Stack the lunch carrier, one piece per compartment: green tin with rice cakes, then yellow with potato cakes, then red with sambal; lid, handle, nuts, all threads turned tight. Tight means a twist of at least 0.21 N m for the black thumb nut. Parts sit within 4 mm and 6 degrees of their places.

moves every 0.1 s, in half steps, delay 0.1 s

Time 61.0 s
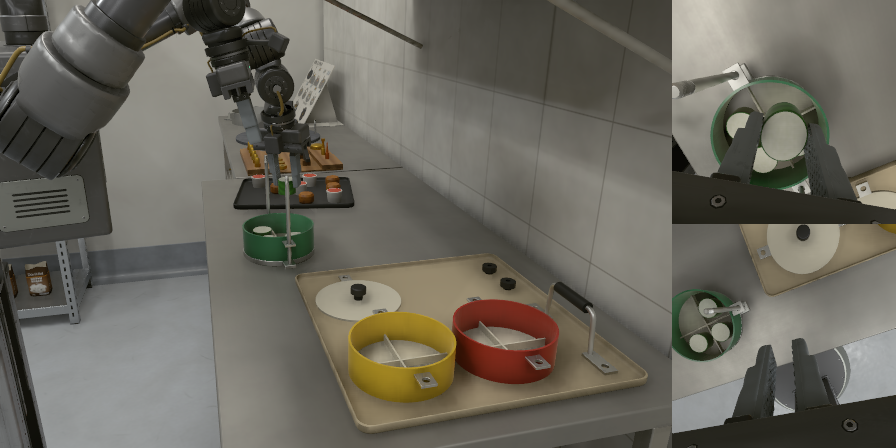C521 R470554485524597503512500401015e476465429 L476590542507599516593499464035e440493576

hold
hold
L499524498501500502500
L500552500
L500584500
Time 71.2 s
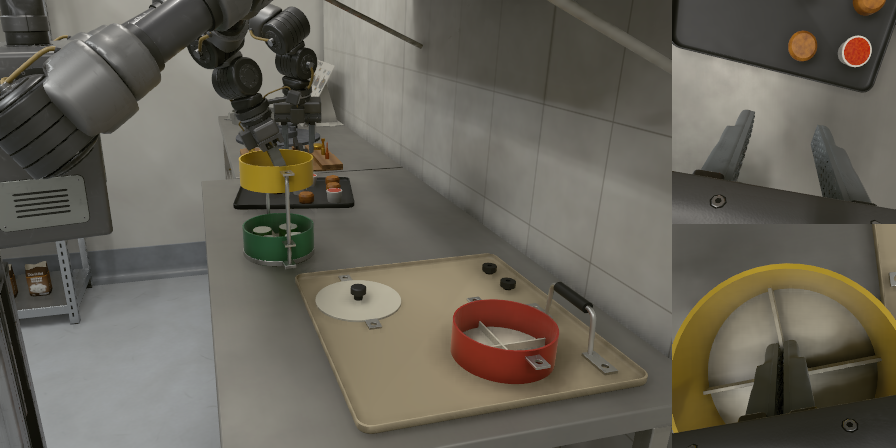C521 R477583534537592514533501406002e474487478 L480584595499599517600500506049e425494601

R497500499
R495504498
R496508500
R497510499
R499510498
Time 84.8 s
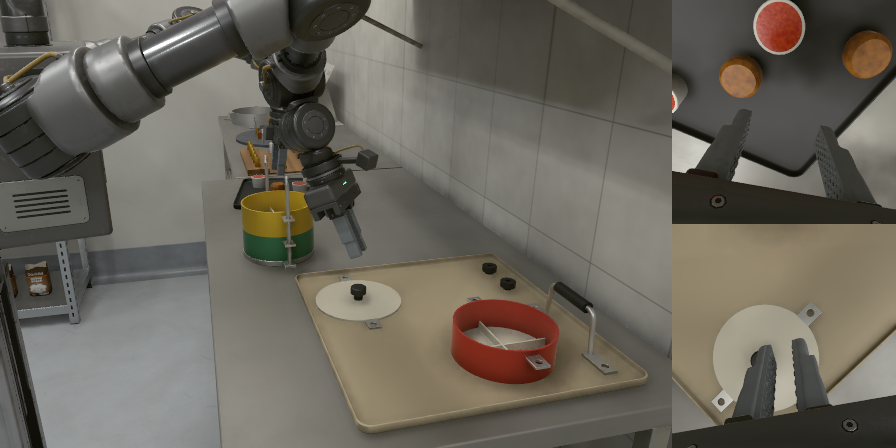C521 R513596464538592488469501405015e498495426 L462605628487599494535499406054e413515621

L490540555498490505500
R500500500 L494532528
L499518507
L500506500503500501500
hold
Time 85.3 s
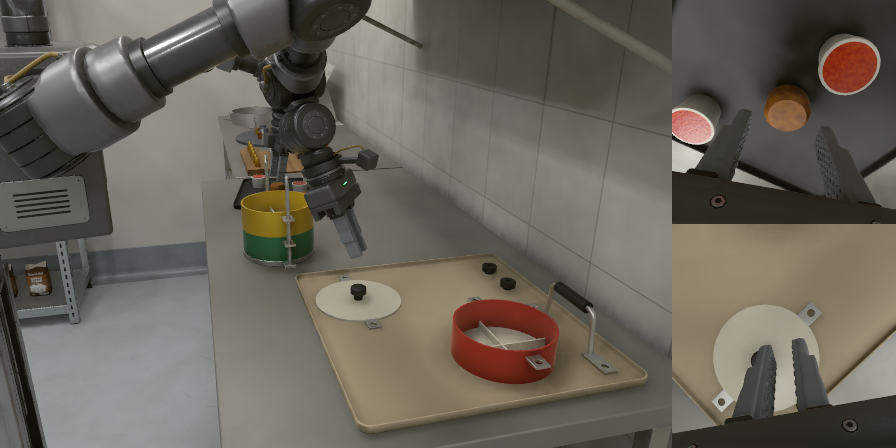C521 R513596464538592488469501405015e498495426 L460613638485598492541499409054e417522620

hold
hold
L500512500
L502524499
L502530499
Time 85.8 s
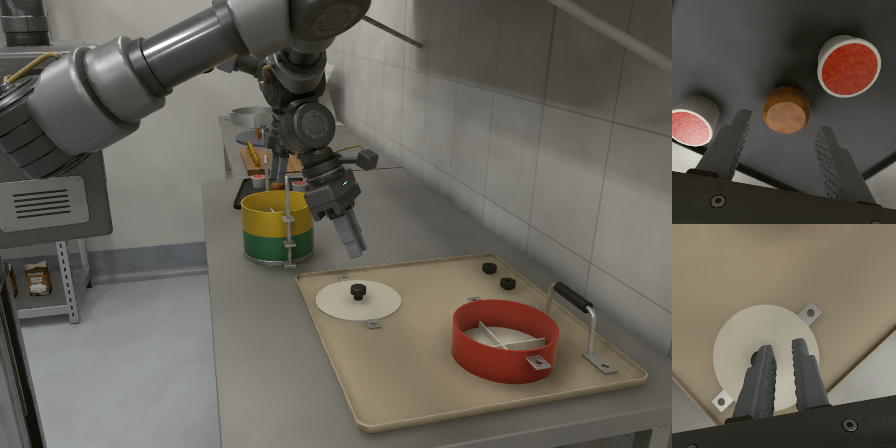C521 R513596464538592488469501405015e498495426 L460615638484598493541500409054e418523619

L502526499
L500514500
hold
hold
L500500500500500500480
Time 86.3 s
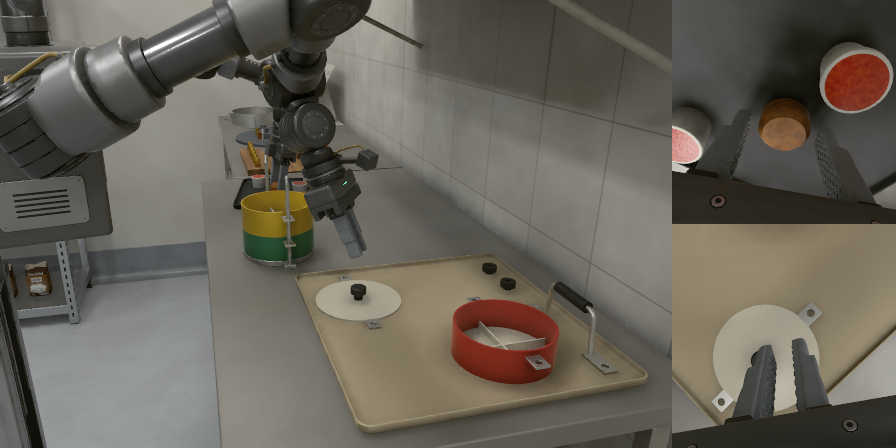C521 R513596464538592488469501405015e498495426 L460619638484598493541500409054e419526619

hold
hold
hold
hold
hold
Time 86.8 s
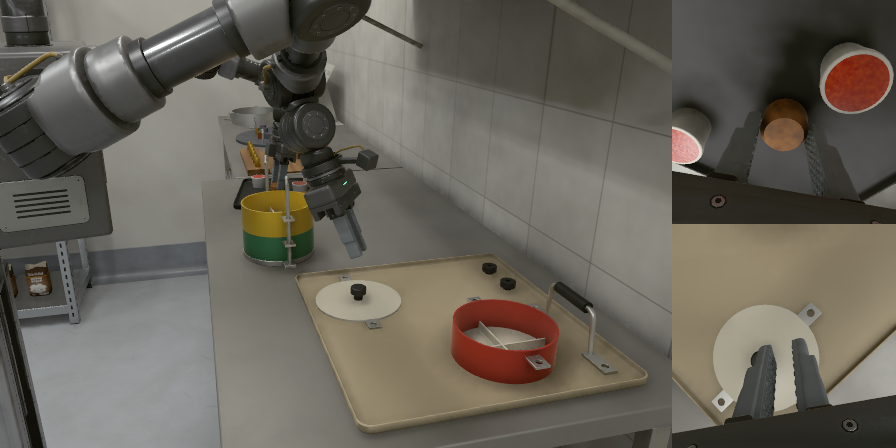C521 R513596464538592488469501405015e498495426 L461619638484598493541500409037e419526619

hold
hold
L500476500500498500500
L499454498500494500500
L497438486499476498500
L492440466500460500500
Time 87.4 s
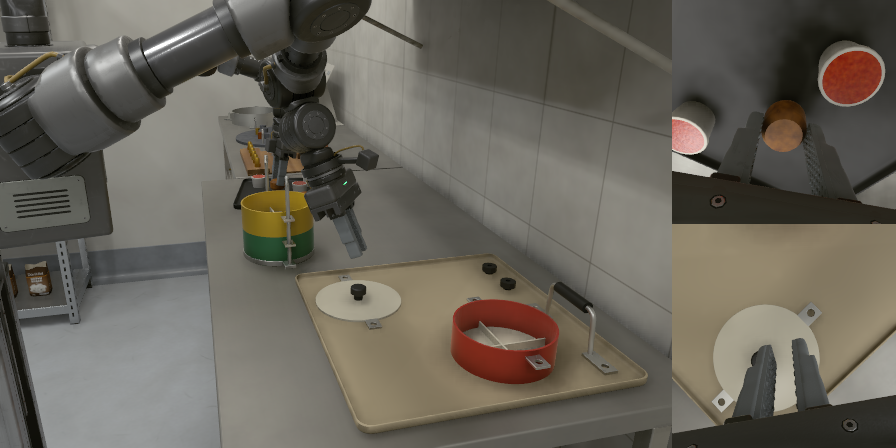C521 R513596464538592488469501405015e498495426 L461615638484598493542500409035e418524619

L485450436500462500500e457462522
L480466407500474500500e456462520
L477474388500482500500e457466517
L475476385498484501500e469468509
L475476385498484501500e478472505
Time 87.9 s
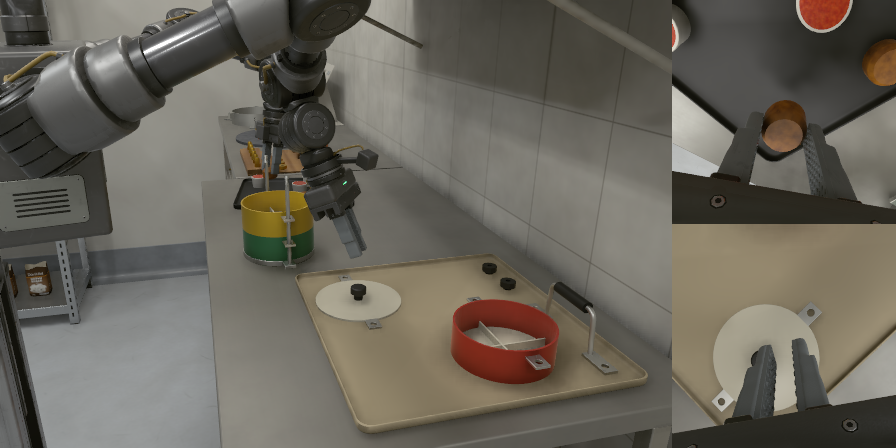C521 R513596464538592488469501405015e499495426 L457604620487599489565500424035e408514624

L474478386498484501500e488478499
L476478387498484501500
L478476386497484499500
L481478386497484499500
L483478383498484501500
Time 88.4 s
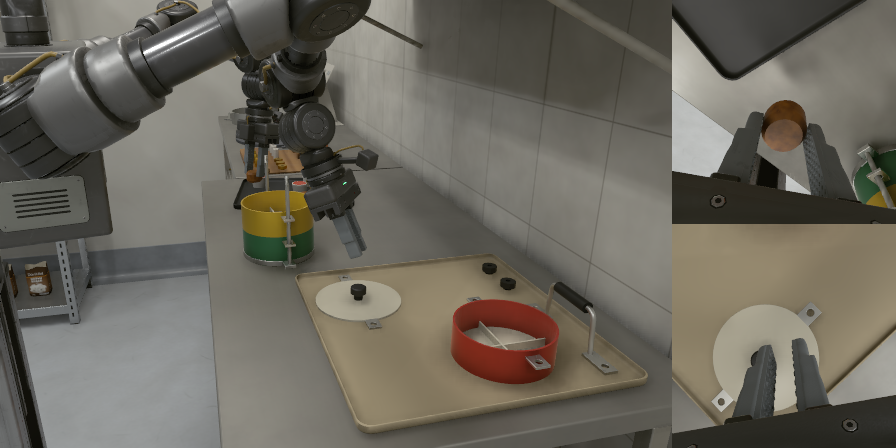C521 R513596464538592488469501405015e498495426 L451598591489599487575500434035e405509624

L490478382498484501500
L494476382498484501500e548480462
L500476381498484501500e556478451
L510476383498484501500e563480443
L523478385498484501500e568482434
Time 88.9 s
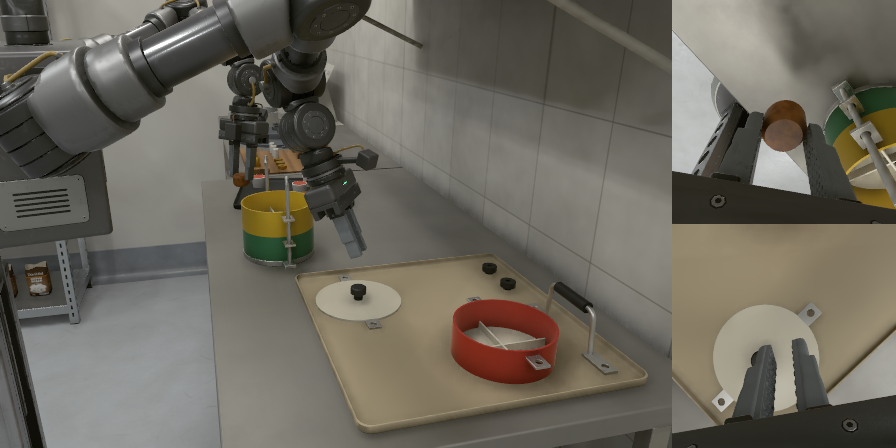C521 R513596464538592488469501405015e499496426 L448591559491599486585500447035e418504613

L534478391498484501500
L549480397498484501500
L559482400498486501500
L564492409498488501500
L559502421499488498500
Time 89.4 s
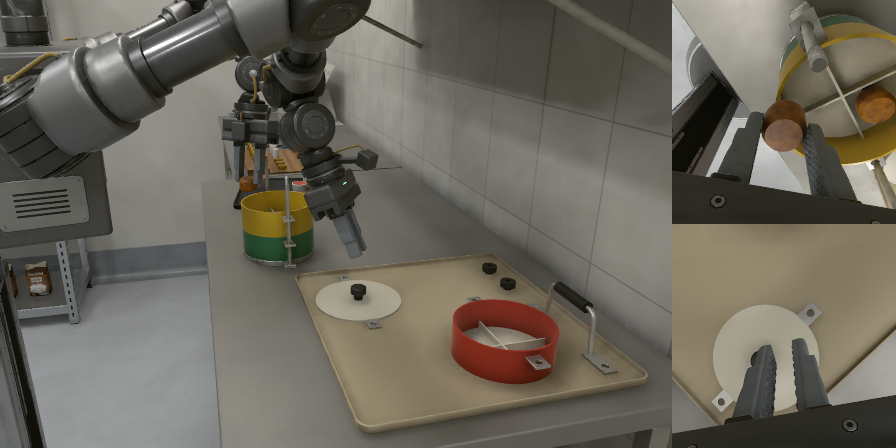C521 R513596464538592488469501405015e499495426 L458586535493598484591500458035e432501597

L541516443499492498500e536506446
L521524471499496498500e521512471
L507518492
hold
hold
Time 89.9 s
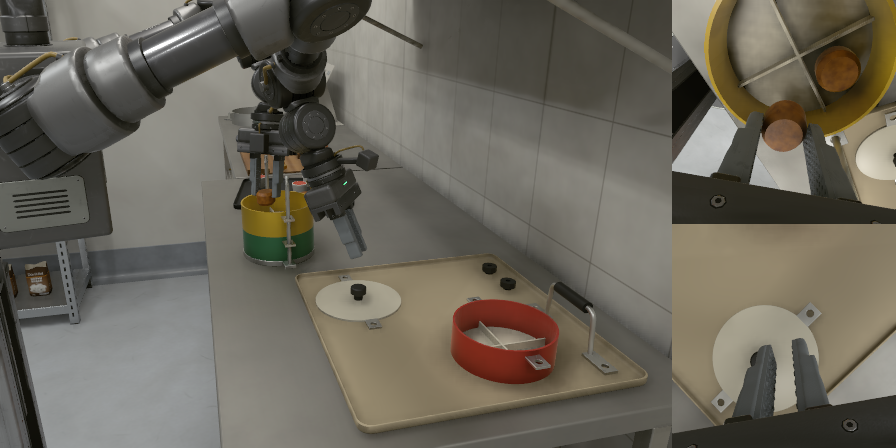C521 R513596464538592488469501405015e499495426 L467590522494598484593500463035e441504585

hold
hold
L499522498
L500544500
L500556500501500502500
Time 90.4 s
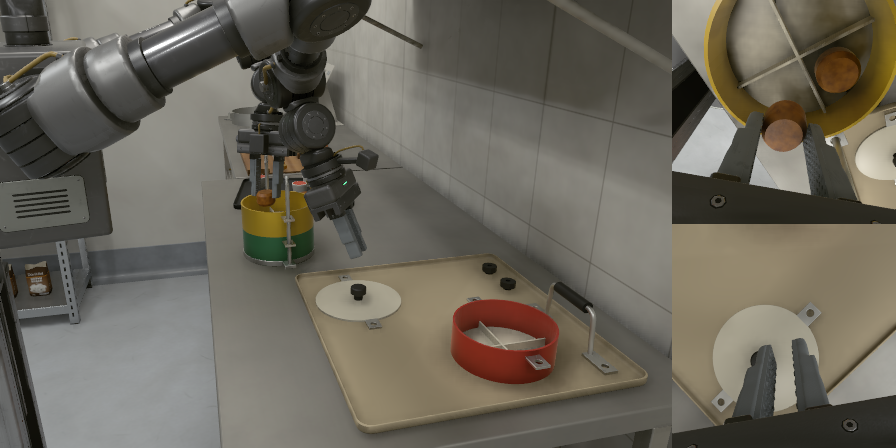C521 R513596464538592488469501405015e499495426 L467591522494598484593499463035e441505586

L500550500
L500540500
L500528500500500500513
hold
L498504501
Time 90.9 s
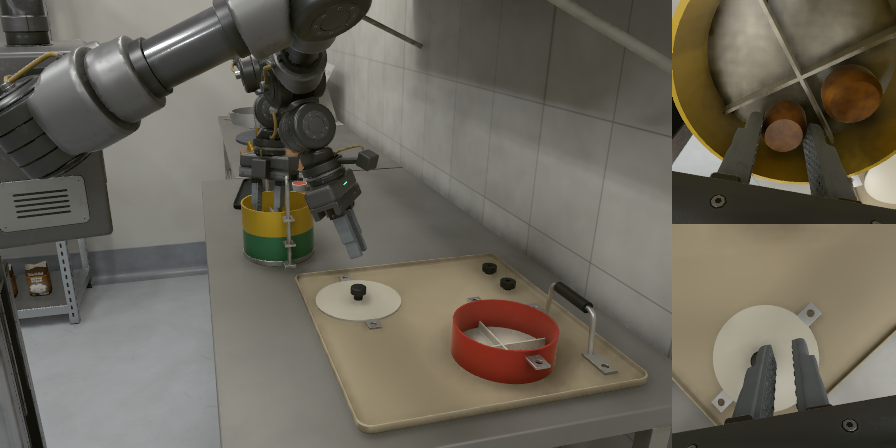C521 R513596464538592488469501405015e499495426 L467603522493598484593500463039e445513585

hold
hold
hold
L500478500
L500454500500502500500
L499428503499520498500
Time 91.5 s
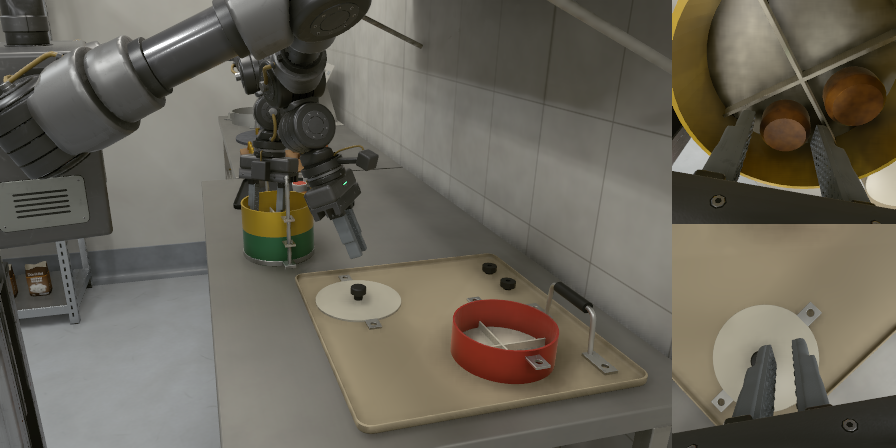C521 R513596464538592488469501405015e499495426 L467600522493598484593500463048e444511585

L504422512500538500506e480434492
L522442543500544500500e478444500
L537474573500542500500
L546502596500534500500
L547514602500526500500
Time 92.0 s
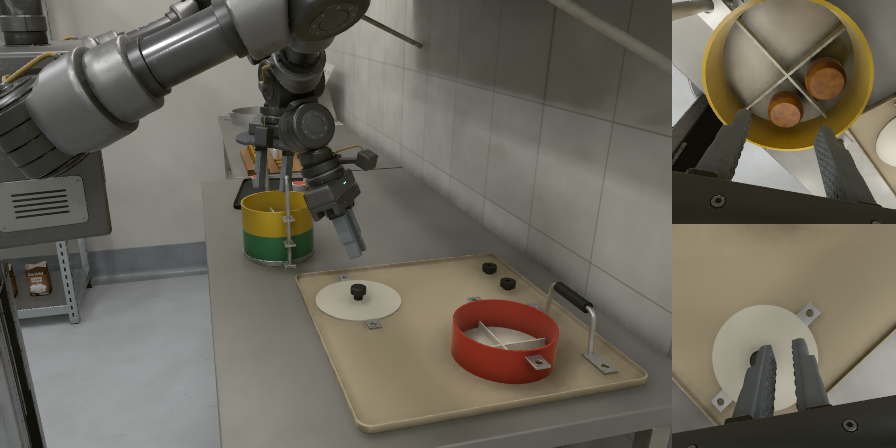C521 R512596464538592488469501405015e499495426 L471587530490598486579500439054e439501586

L542518604500524500500
L532516603502524499500
L524516605502524499500
L517516608502524499500
L511518611502524499500e487498518
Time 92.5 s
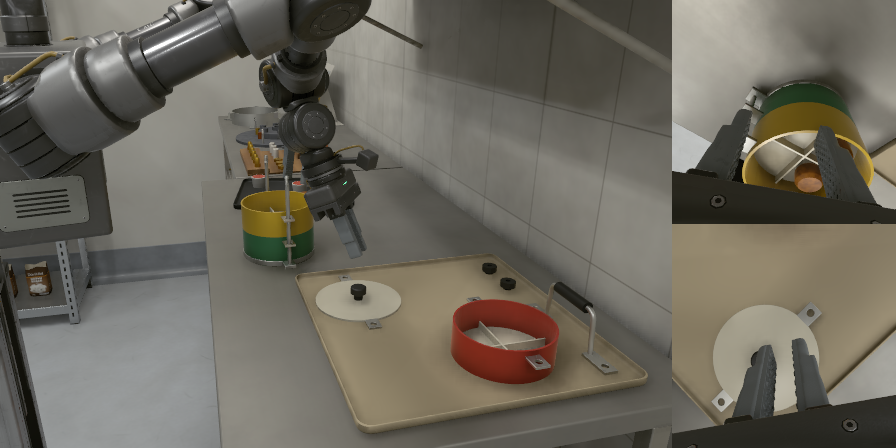C521 R513596464538592488469501405015e499495426 L481591559486598489562500421054e436502593

L506518609500524500500
L503516608500524500500
L500516610502524499500e492520524
L499516608502524499500e494524523
L497518609502524499500e497530521
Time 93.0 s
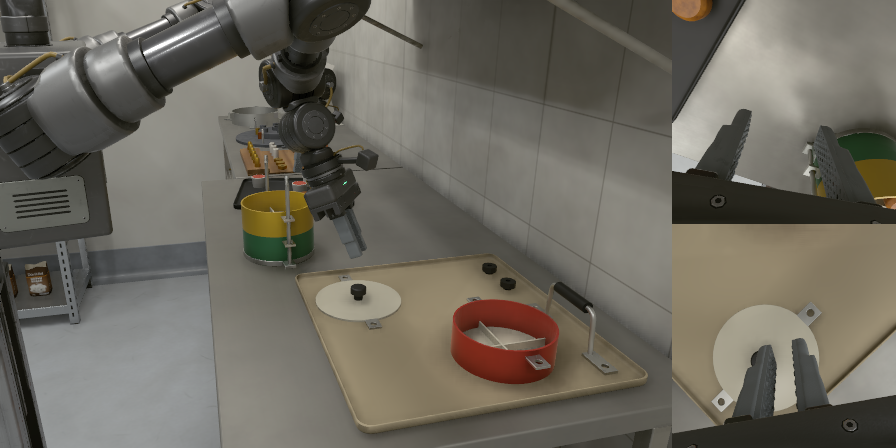C521 R513596464538592488469501405015e498495426 L482595585485598492546500411054e434503597

L499524608500524500500
L497536605500522500500
L497550582502518499500e513552509
L498562559502514499500e511566512
L499558534e511562508
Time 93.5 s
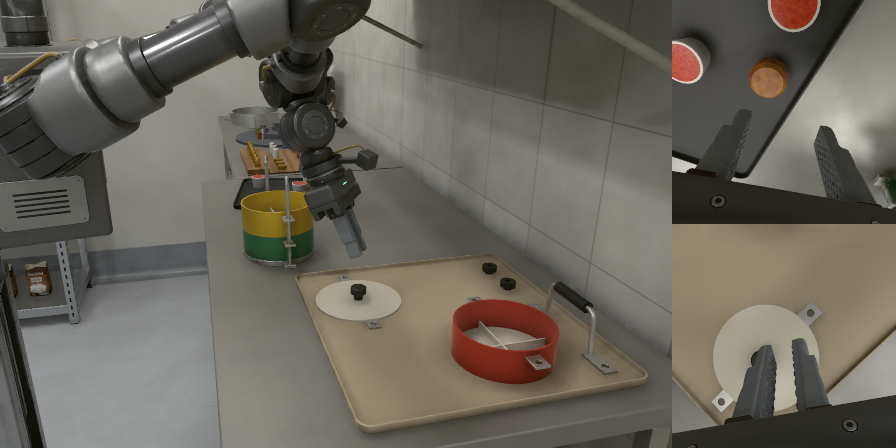C521 R513596464538592488469501405015e498495426 L482603611483598495528500404054e435513600

L500544513
L501522502
hold
hold
hold
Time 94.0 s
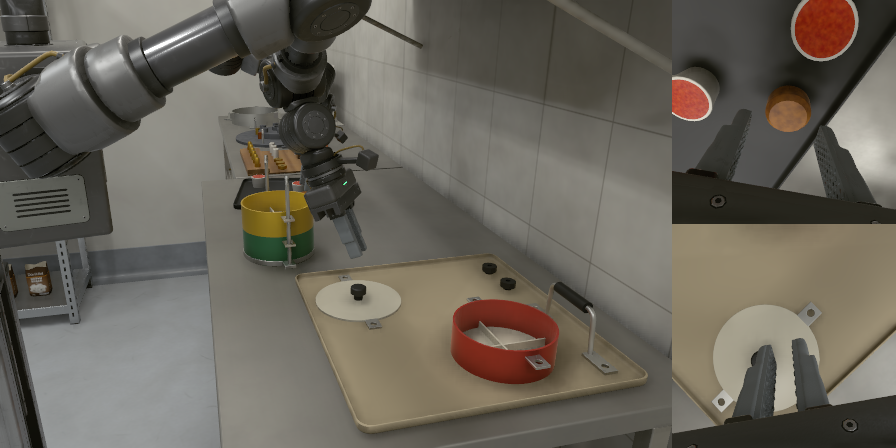C521 R513596464538592488469501405015e499495426 L482613616484599496525500403054e436522601

hold
L501514497
L503526496
L501530497
L500526500
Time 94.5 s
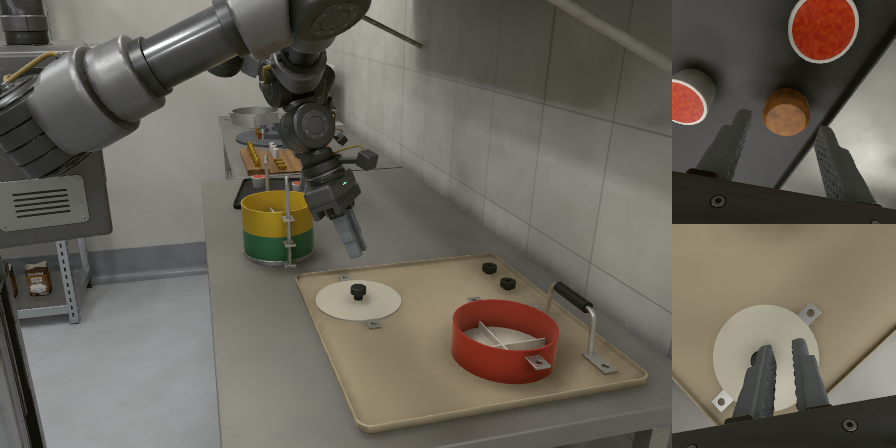C521 R513596464538592488469501405015e499495426 L482615615484599496525500403054e437524601

L500516500
hold
hold
L500498500500500500480
hold
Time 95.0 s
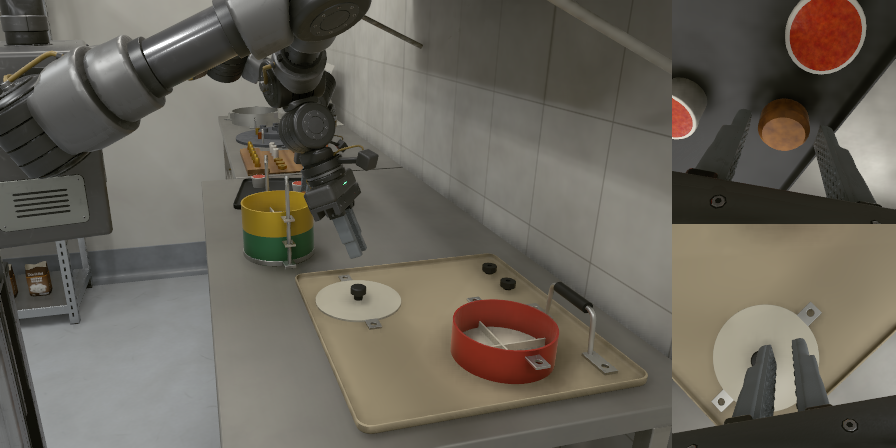C521 R513596464538592488469501405015e499495426 L482619615484599496525500403054e437526601

hold
hold
hold
hold
hold
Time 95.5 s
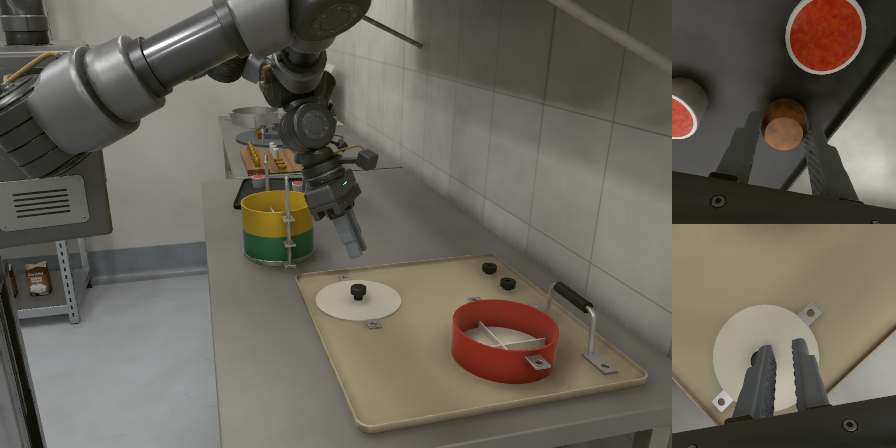C521 R513596464538592488469501405015e499495426 L482619615484599496525500403036e437526601

hold
L499476498
L499450498500504500500
L499422494500520500500
L497412481501536502500
L497424445501540502500
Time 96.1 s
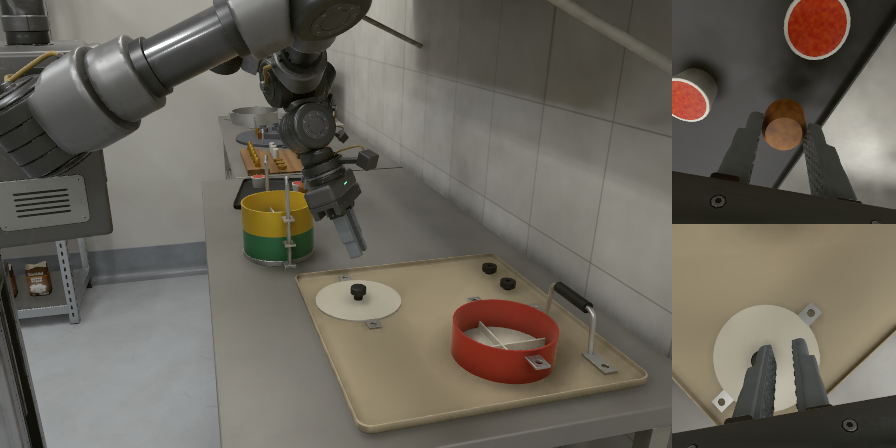C521 R513596464538592488469501405015e499495426 L482610615483599497519500402035e436520601

L495446411500534500500
L492466392498528501500
L493470389498524501500
L492474387498522501500
L493476385500522500500
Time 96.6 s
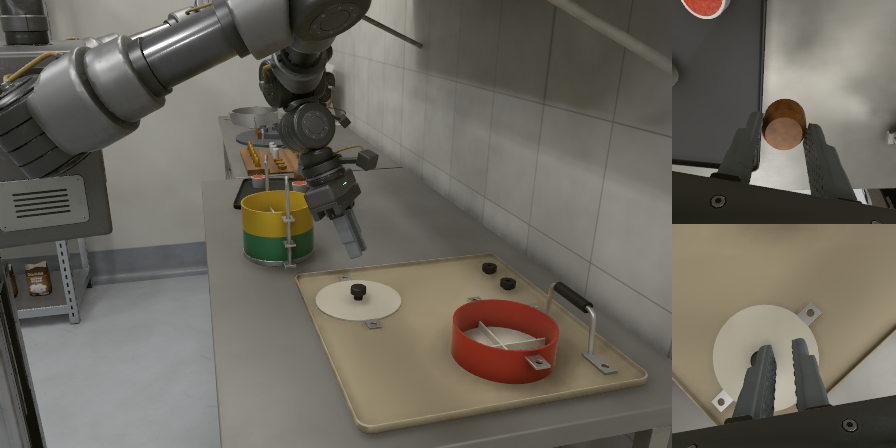C521 R513596464538592488469501405015e499495426 L481596591483599502488500401035e435504596

L491476384500522500500e514468457
L485474386500522500500
L479474387498522501500
L473474388498524501500e510468453
L461476396498522501500e504458451
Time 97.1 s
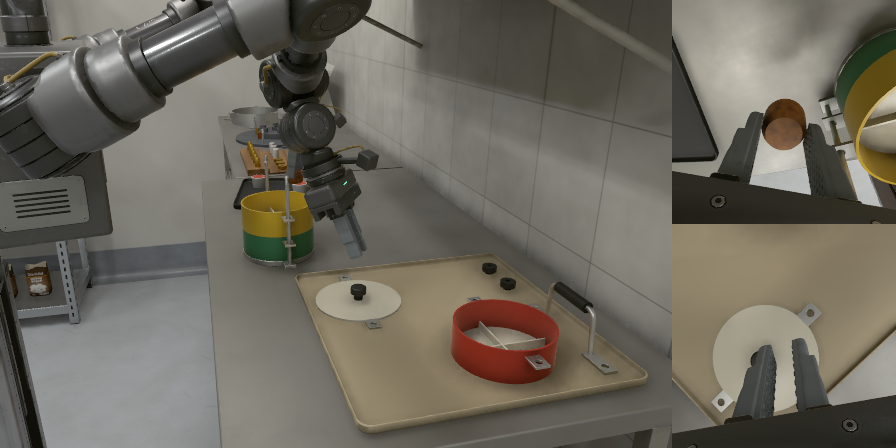C521 R513596464538592488469501405015e499495426 L478590564484599506471500404035e437498587

L449476400498522501500
L441486409498520501500
L441500422500518500500
L458516447500512500500
L479524472498506501500
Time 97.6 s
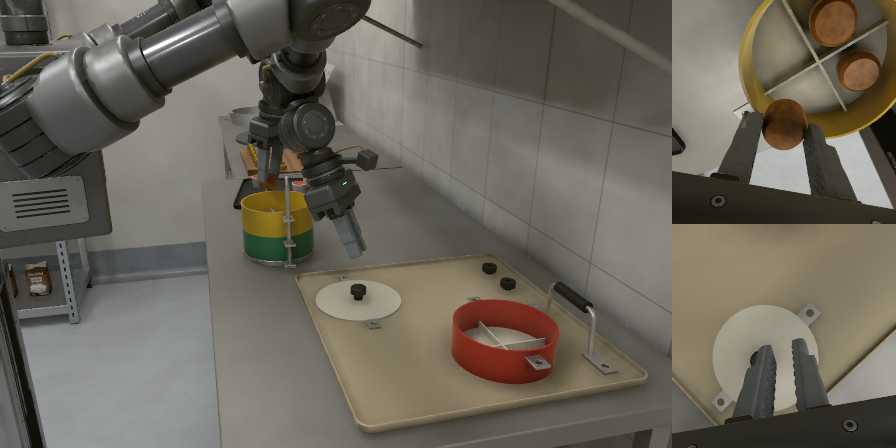C521 R513596464538592488469501405015e499495426 L465586540485598509453500412035e439491578

L493520490
hold
hold
hold
hold
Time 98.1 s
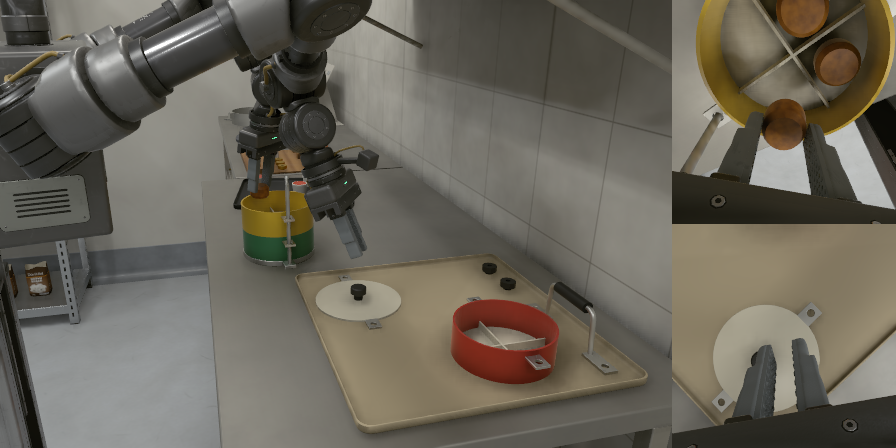C521 R513596464538592488469501405015e499495426 L462590536485598508451500413035e440493576

L503522501
L503542501
L500552500
L502548499
L499538498
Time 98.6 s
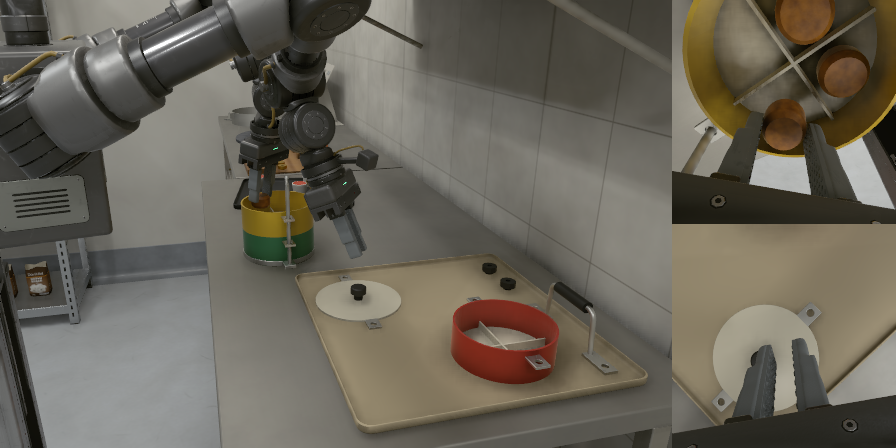C521 R513596464538592488469501405015e499495426 L462598536484598508451500413035e444500576

L500526500500500500513
L498514501
hold
hold
hold
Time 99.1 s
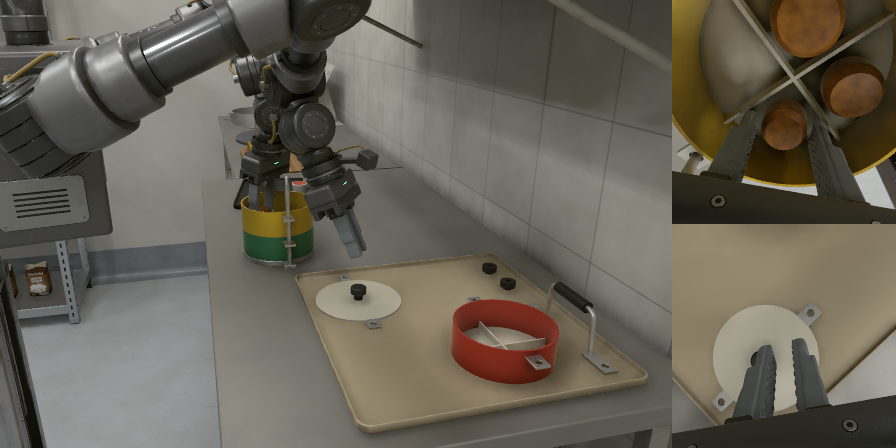C521 R513596464538592488469501405015e499495426 L462603536484598508451500413048e445503576

hold
L500478500
L502454499499498498500e483460497
L504430498497482490500e467446519
L507426505493466481506
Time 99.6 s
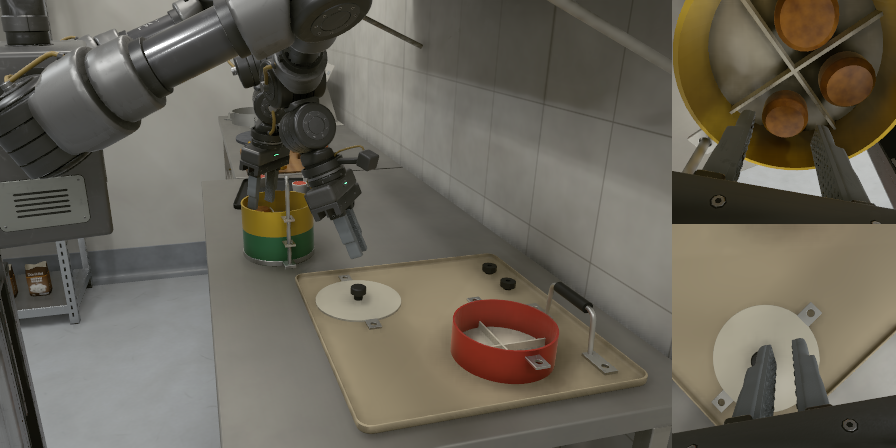C521 R513596464538592488469501405015e499495426 L463597536485599508452500412048e443499576

L525448537492460479500
L546478569493462481500
L559504589495470485500
L559518595496478488500
L555524595499484489500
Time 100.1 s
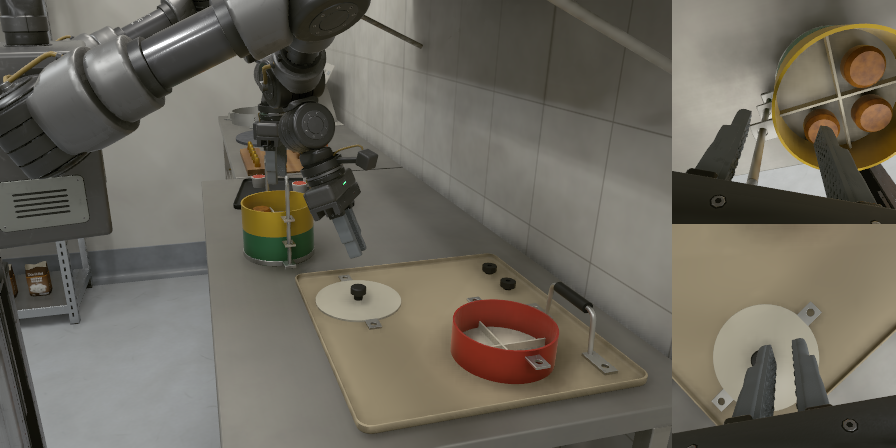C521 R513596464538592488469501405015e499495426 L472589550500600499481500402054e433495591

L551524597499484489500
L544524601501482488500e480522539
L539524604502482490500
L535524605502482490500
L534524606499482489500
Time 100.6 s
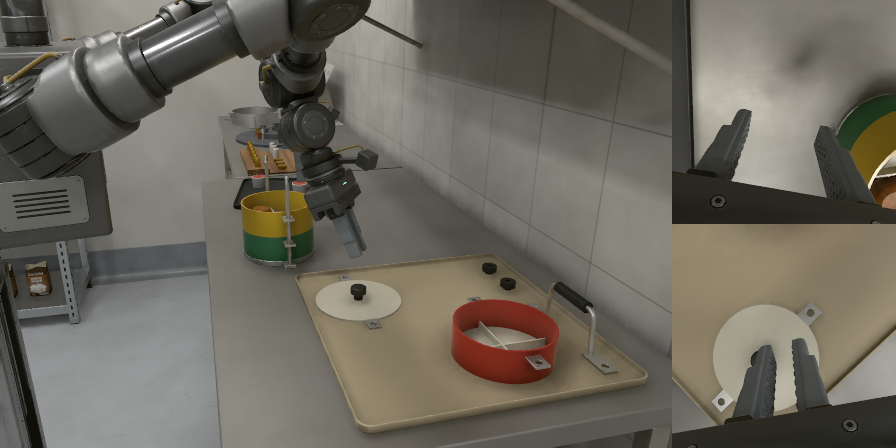C521 R513596464538592488469501405015e498495426 L484595576509600500496500400054e428501602

L530524608501482488500
L527524607501484488500
L525522606501484488500
L523522607502482490500
L521522608504482489500e485540528
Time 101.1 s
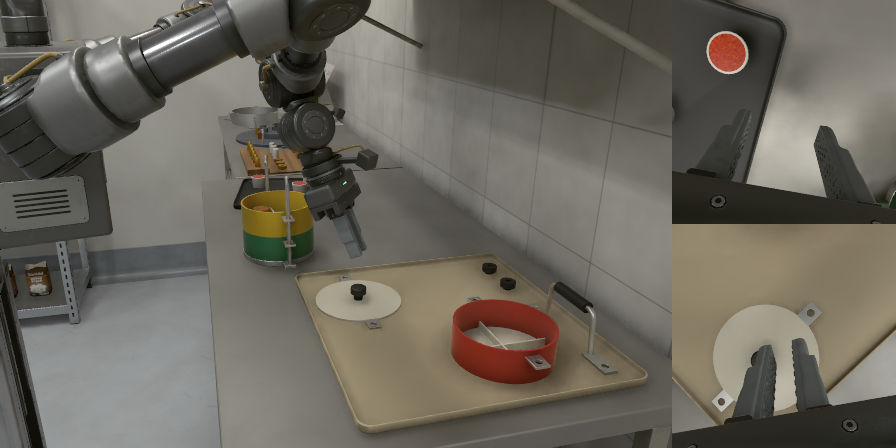C521 R513596464538592488469501405015e498495426 L491601603518598502512500401054e422509612

L521522608504482489500
L517524610504482489500
L517524608502482490500
L517522610504482489500
L520520606504484489500e510550502
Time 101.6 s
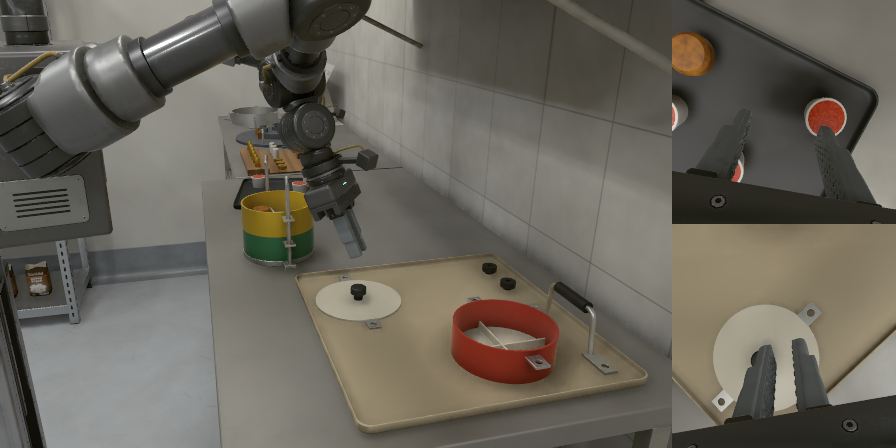C521 R513596464538592488469501405015e499495426 L497608634526596508529500404054e420521617

L517520601504484491500e517548494
L516520593504484491500
L513514570504488494500
L509508545503492496500
L505504520
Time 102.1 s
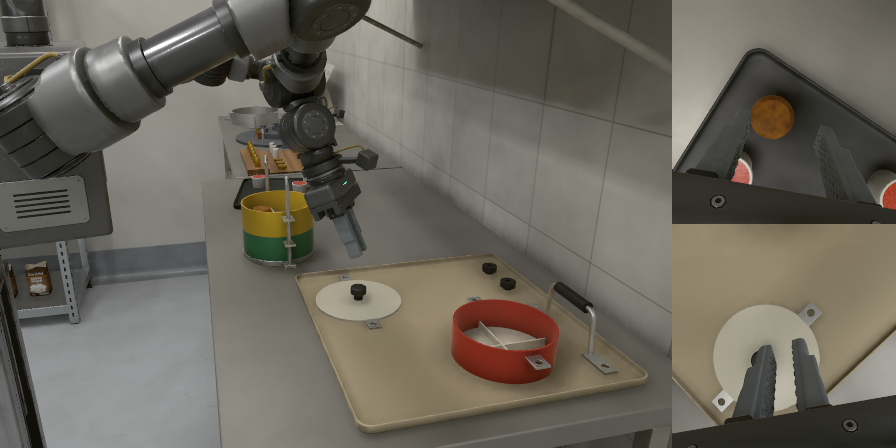C521 R513596464538592488469501405015e498495426 L500612654530594513539500408054e424530615

hold
L500500500
hold
hold
L501514502
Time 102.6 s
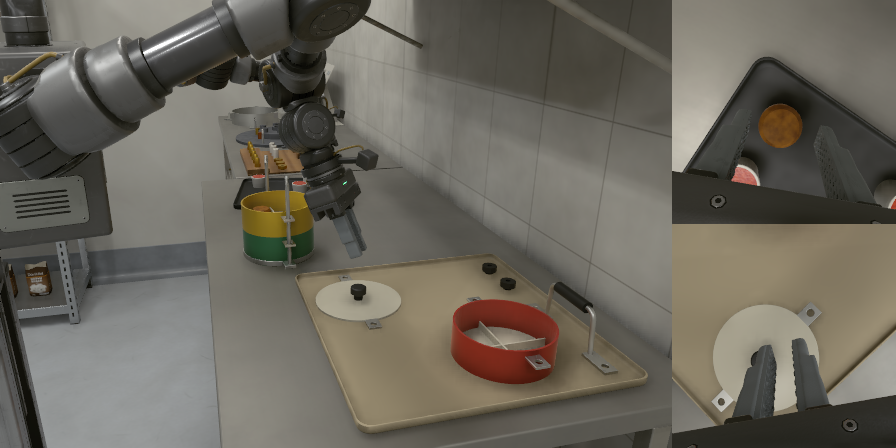C521 R513596464538592488469501405015e498495426 L500612656531594514540500408054e426532614

L501526502499500498500
L500532500
L501524502
L500516500
hold
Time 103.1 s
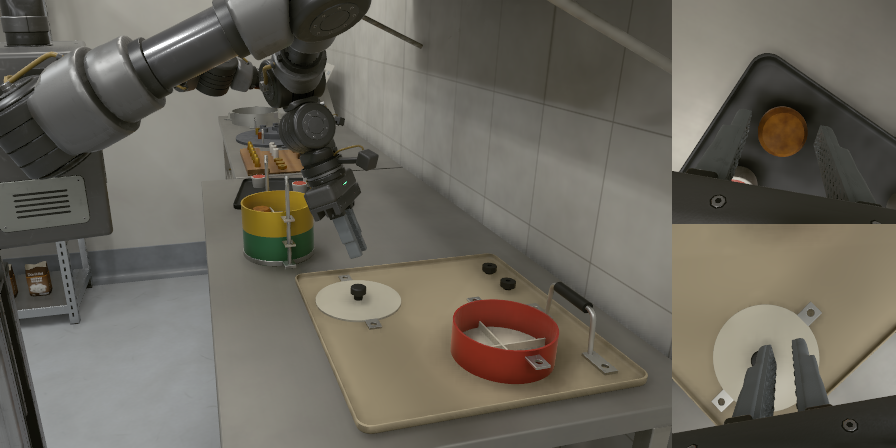C521 R513596464538592488469501405015e498495426 L500618656531594514540500408054e427536613

hold
L500498500500500500480
hold
hold
hold
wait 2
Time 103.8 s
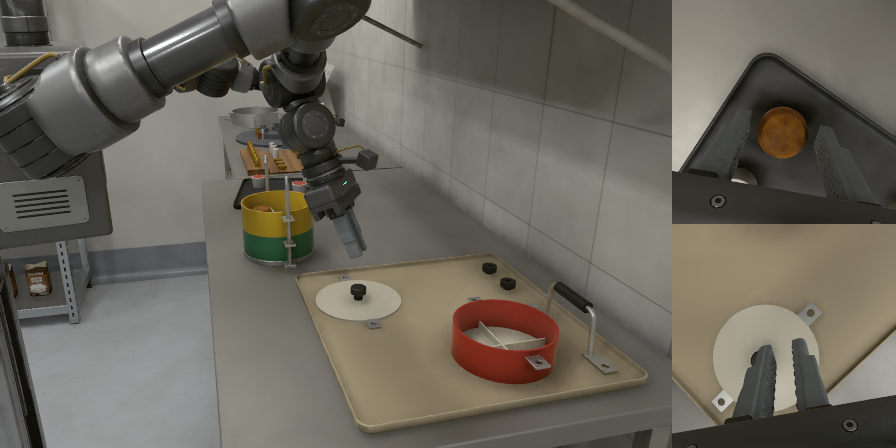C521 R513596464538592488469501405015e498495426 L500618656531594514540500408054e427537613

hold
hold
hold
hold
hold
L499478498
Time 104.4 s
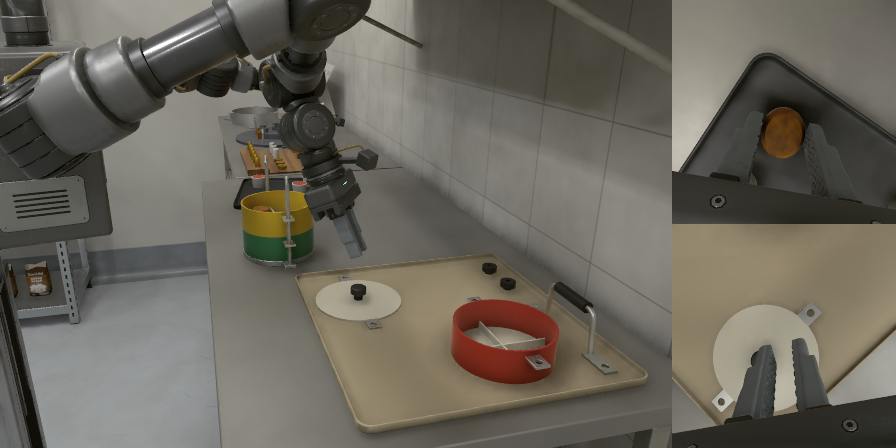C521 R513596464538592488469501405015e498495426 L500618656531594514540500408036e427537613

L498456496500494500500
L496438488502478499500
L490440471500464500500
L486448437500466500500
L481464409500476500500
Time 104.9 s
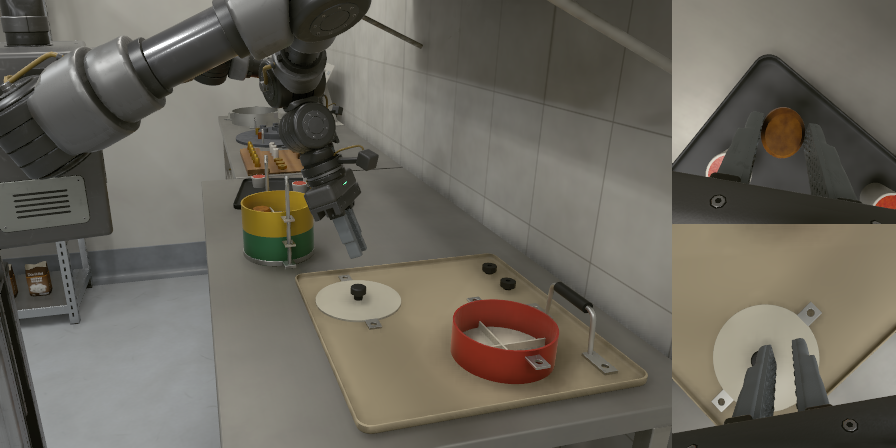C521 R513596464538592488469501405015e498495426 L500608654530594518552500415035e424528615

L477474393500484500500
L476478391500484500500
L476478391498486501500
L478480390498486501500
L480480389498486501500e519470479
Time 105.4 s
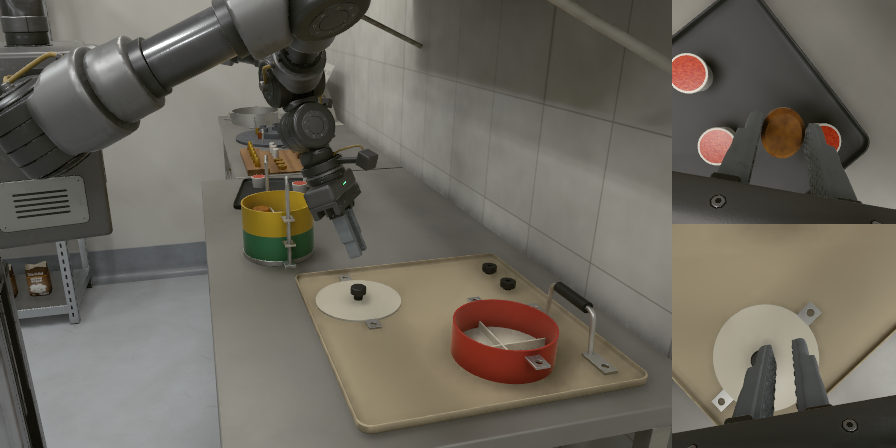C521 R513596464538592488469501405015e498495426 L494600628527594523566500425035e417520619

L479480387499486503500e528454466
L477478388499486503500e534446456
L477480388498486501500e536444448
L477480388498486501500e538440438
L476480391498486501500e540446433
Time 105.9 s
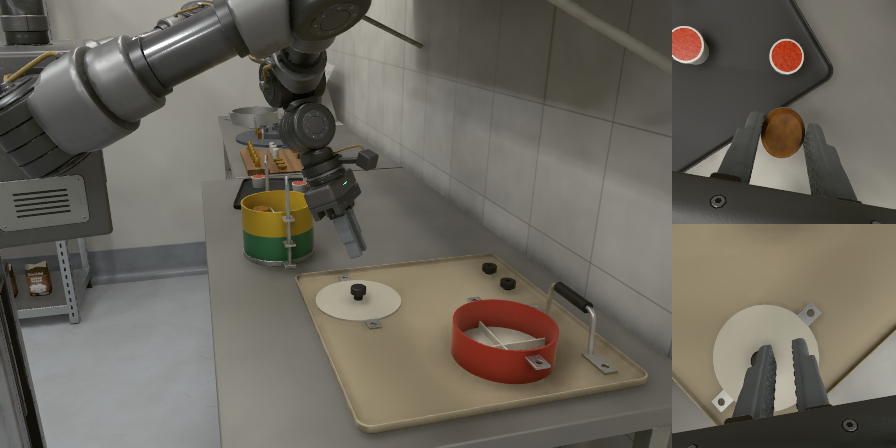C521 R513596464538592488469501405015e499495426 L489595600523594526575500434035e423509611

L478478390499486503500e540446424
L478478390499484503500e540450419
L477478388500484500500e537448410
L477478388500486500500e533454410
L476480391498486501500e528456405
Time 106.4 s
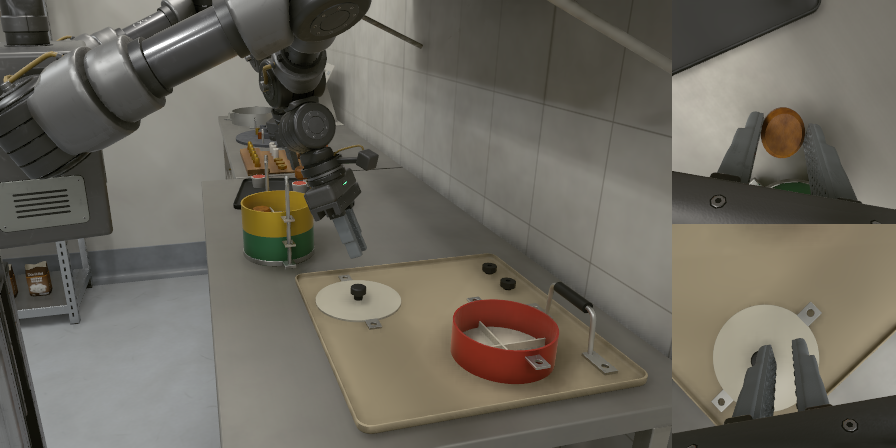C521 R513596464538592488469501405015e499495426 L483589573520594529583500445035e433495591

L477482393498486501500e523460403
L477490397498486501500e523474408
L480502407500488500500
L487516439500492500500
L494524467498496501500
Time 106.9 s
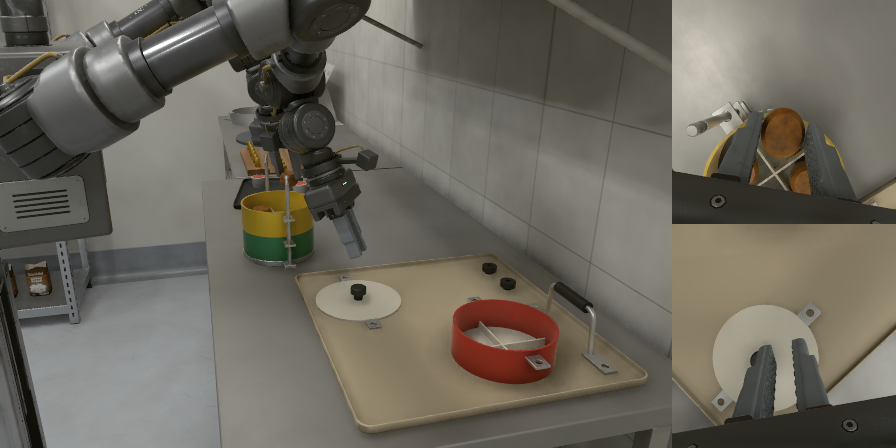C521 R513596464538592488469501405015e499495426 L477586546516594531589500455035e440488568

L498518492
hold
L498500501500500500500
hold
hold
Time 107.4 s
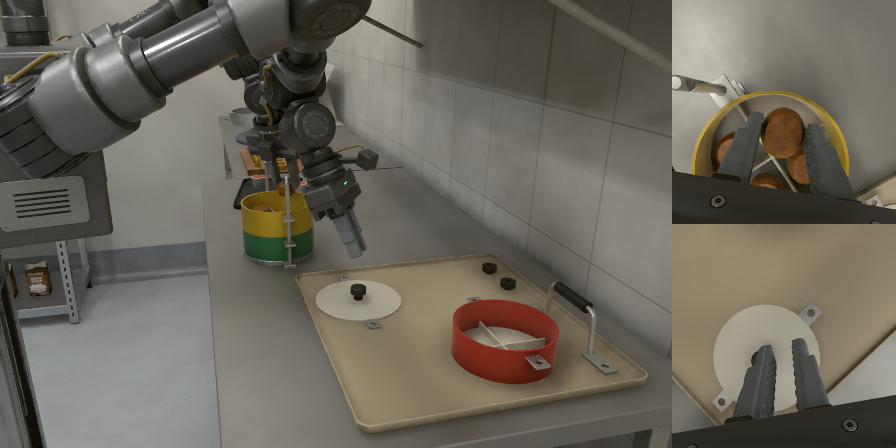C521 R513596464538592488469501405015e498495426 L476590542515594531590500457035e442490565

hold
L502522504
L502542504
L501552502
L502548499
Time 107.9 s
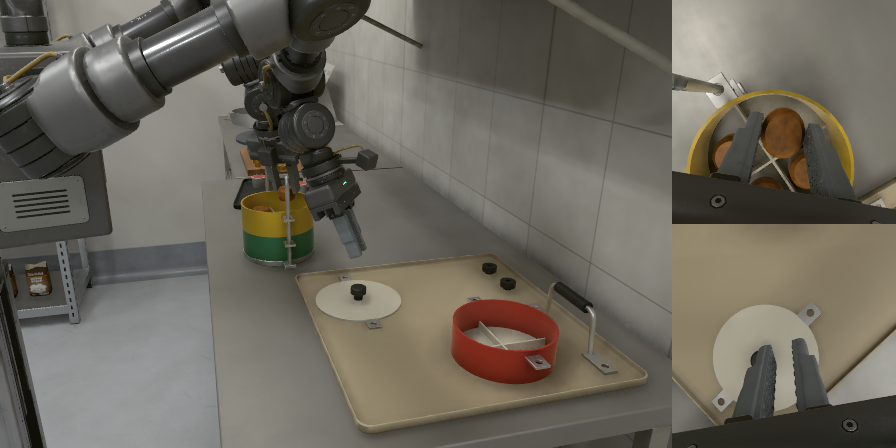C521 R513596464538592488469501405015e498495426 L477595542515594531590500457035e445495565

L499538498
L497526499500500500513
L498514501
hold
hold
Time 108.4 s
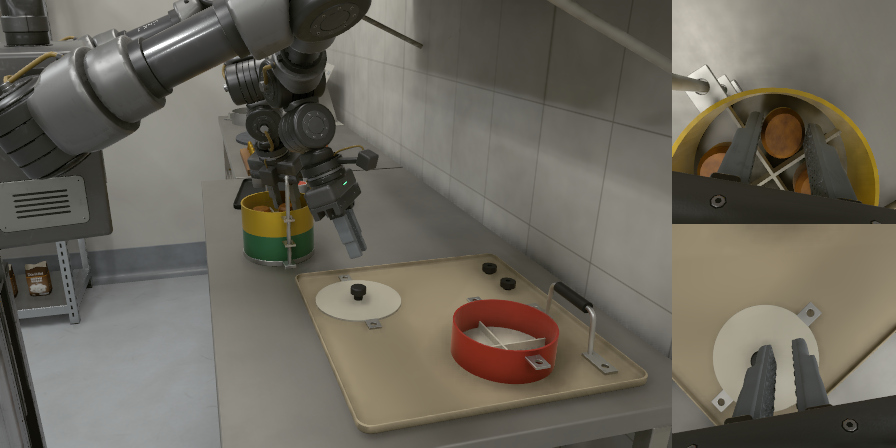C521 R513596464538592488469501405015e498495426 L476603542515594531590500457044e447500564

hold
hold
R520504490499494498500 L499476498
R542508477499488498500 L501452502e482460500
R570512460500480500500 L508430521500496500500e471446513
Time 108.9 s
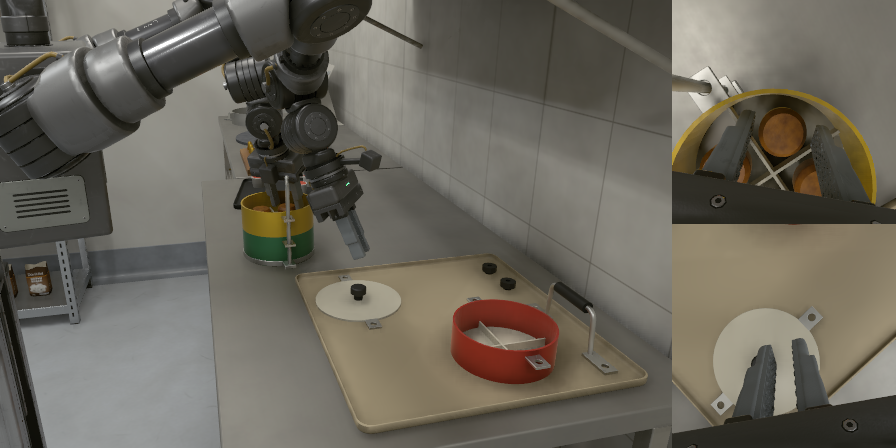C521 R516597462539591489472500404015e499497423 L477598542515594531590500457048e446496565

R587516451500474500500 L515428544500490500500
R597518449500472500500e505550399 L525454572500484500500
R598518450499472498500e502560402 L533490596500480500500
R600518449499472498500e500568406 L537512609501478502500
R597518449499472498500e494556422 L537516609500478500500
